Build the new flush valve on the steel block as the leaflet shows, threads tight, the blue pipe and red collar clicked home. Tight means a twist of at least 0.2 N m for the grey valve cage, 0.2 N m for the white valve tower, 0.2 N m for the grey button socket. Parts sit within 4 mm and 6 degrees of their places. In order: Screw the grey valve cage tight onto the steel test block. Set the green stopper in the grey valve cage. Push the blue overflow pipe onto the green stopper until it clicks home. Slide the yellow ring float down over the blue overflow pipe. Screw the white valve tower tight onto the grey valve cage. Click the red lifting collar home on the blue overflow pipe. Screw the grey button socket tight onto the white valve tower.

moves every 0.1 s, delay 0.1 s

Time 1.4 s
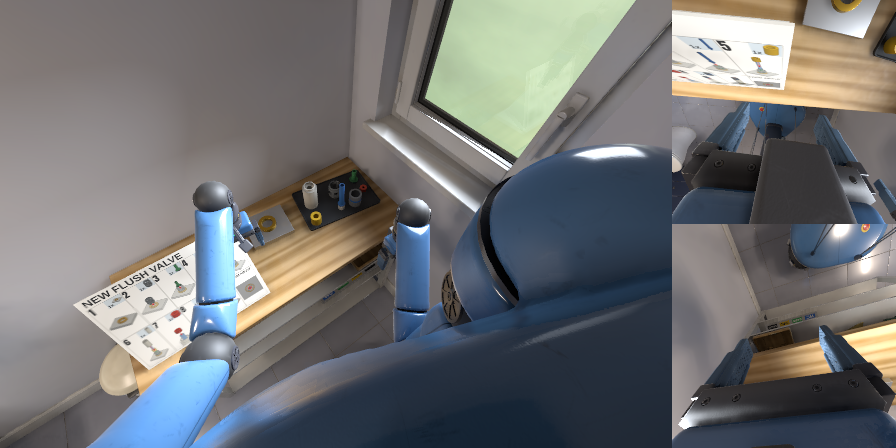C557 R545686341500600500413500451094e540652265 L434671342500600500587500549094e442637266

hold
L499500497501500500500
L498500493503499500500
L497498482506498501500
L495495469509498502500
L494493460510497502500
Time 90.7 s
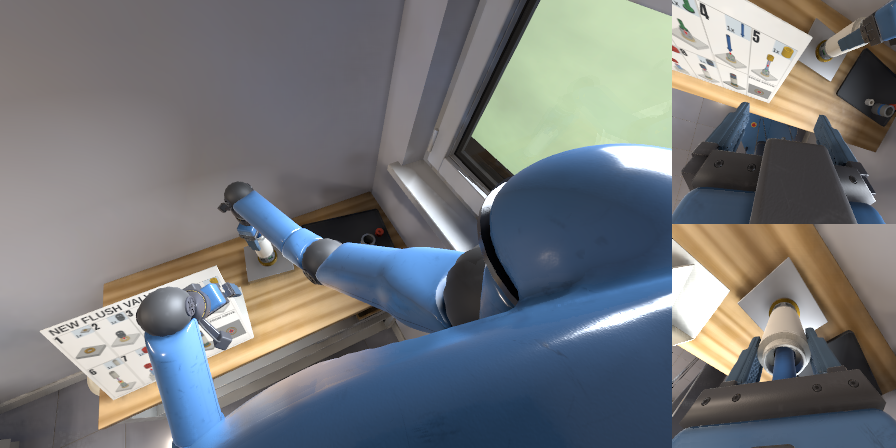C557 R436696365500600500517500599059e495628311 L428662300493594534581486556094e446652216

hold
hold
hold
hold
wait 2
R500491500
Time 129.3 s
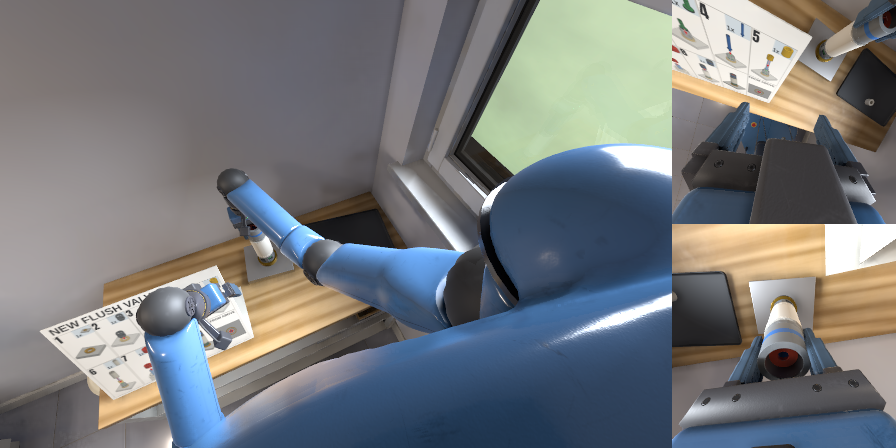C557 R435684365500600500402500480054e494628311 L428662300493594534581486556094e446652216

R500500501500554499500
R500500501500554499500
R500500501500554499500
R500500501500555499500
R500500501500555499500
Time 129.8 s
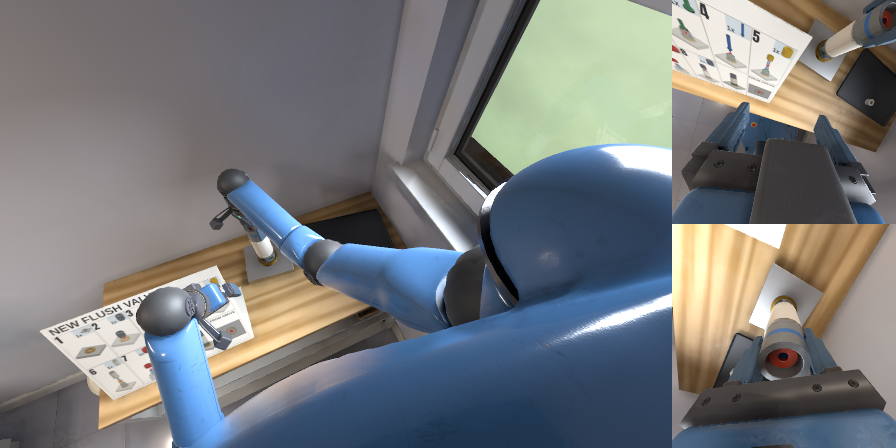C557 R436685365500600500431500573054e495628311 L428662300493594534581486556094e446652216

R500500501500554499500
R500500501500551499500
R500499501500540500500
R500499500500526500500
R500499501500514500500
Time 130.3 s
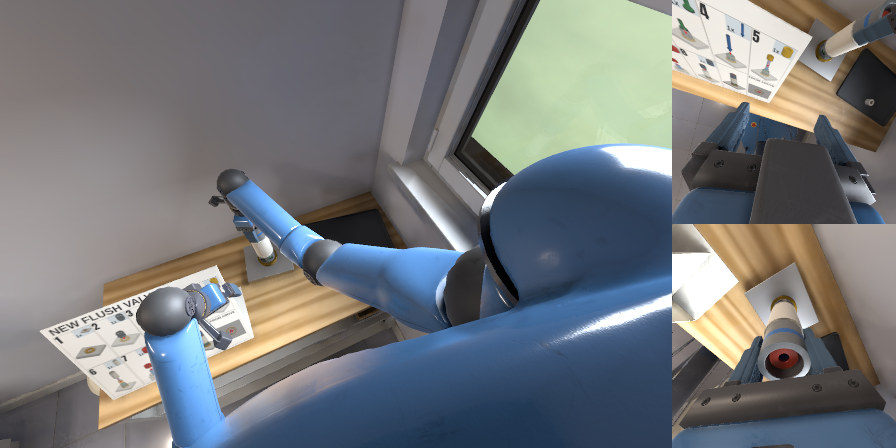C557 R436685365500600500511500599054e495628311 L428662300493594534581486556094e446652216

hold
hold
R500499500500502500510
hold
hold
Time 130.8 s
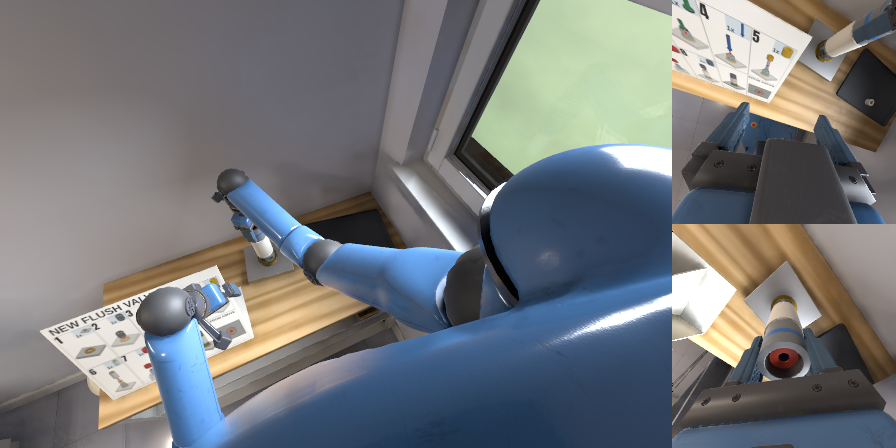C557 R436685365500600500519500598053e495628311 L428662300493594534581486556094e446652216

hold
R500500500
hold
hold
hold
R500492500
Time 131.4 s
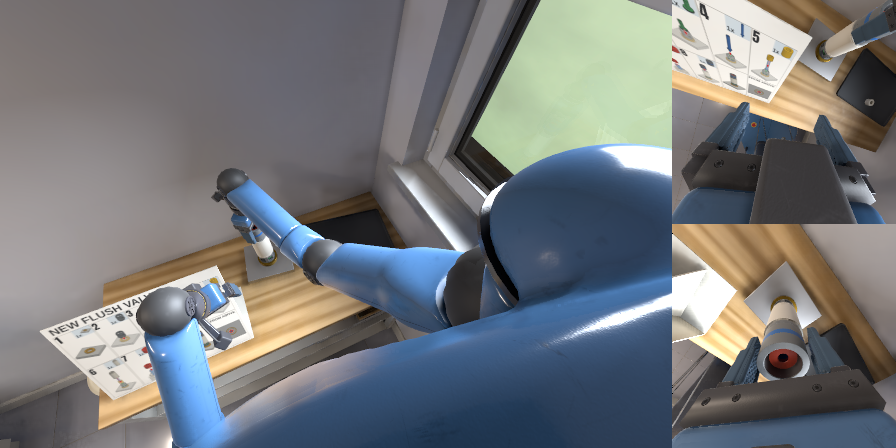C557 R436684365500600500519500598064e495628311 L428662300493594534581486556094e446652216

R500482500
R500467500
R502457498501500501500
R510461490503500503500
R520474481505500506500
